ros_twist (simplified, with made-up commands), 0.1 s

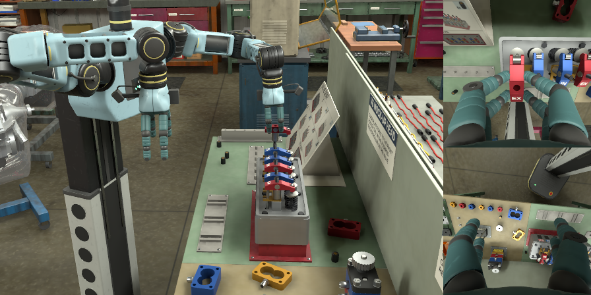R 330 -290 399, 0 0 -100, -44 90 0, 112, tips 19 -66 131, 19 66 131, -19 66 131, -19 -66 131. L 436 223 266, 7 2 -100, 34 -94 0, 16, tips 19 15 130, 19 -17 131, -19 -17 131, -19 16 131. Base. Camera 896 -1171 831, -39 83 -40, 91 41 -2

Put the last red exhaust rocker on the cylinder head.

right_twist: {linear: {x: 0.000, y: 0.000, z: 0.000}, angular: {x: 0.00, y: 0.00, z: 0.00}}
right_gripper: {position: 0.112}
right_thumb: {thumb_x: 0.000, thumb_y: 0.000, thumb_z: 0.000}
right_index: {index_x: 0.000, index_y: 0.000, index_z: 0.000}
right_middle: {middle_x: 0.000, middle_y: 0.000, middle_z: 0.000}
right_ring: {ring_x: 0.000, ring_y: 0.000, ring_z: 0.000}
left_twist: {linear: {x: 0.002, y: -0.001, z: -0.119}, angular: {x: 0.00, y: 0.00, z: 0.00}}
left_gripper: {position: 0.001}
left_thumb: {thumb_x: 0.000, thumb_y: 0.000, thumb_z: 0.000}
left_index: {index_x: 0.000, index_y: 0.000, index_z: 0.000}
left_middle: {middle_x: 0.000, middle_y: 0.000, middle_z: 0.000}
left_ring: {ring_x: 0.000, ring_y: 0.000, ring_z: 0.000}
cmd_vel: {linear: {x: 0.000, y: 0.000}, angular: {z: 0.00}}
